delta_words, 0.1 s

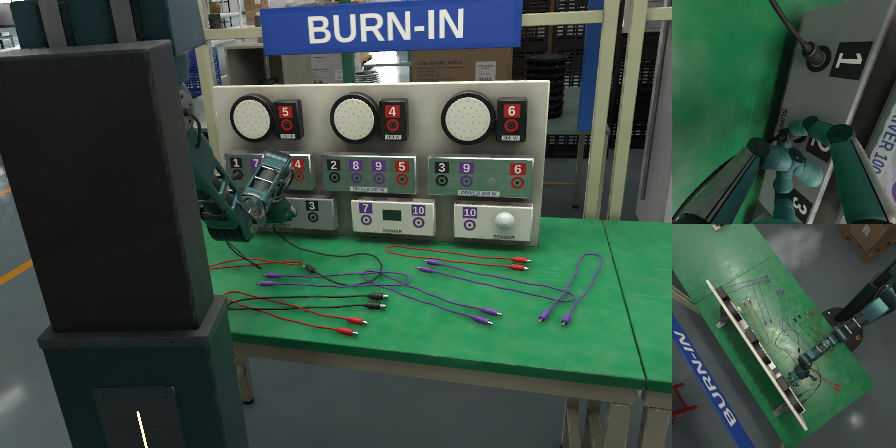R -203 609 1514, 0 64 77, 45 -68 58, 22, tips 0 30 106, 13 8 149, -12 7 148. Base. Camera 676, -3 39 92, 100 7 0

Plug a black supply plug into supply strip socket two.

R right 4 away 12 tipaway 0 close 15t500500500i479488486m521488485 B500500500
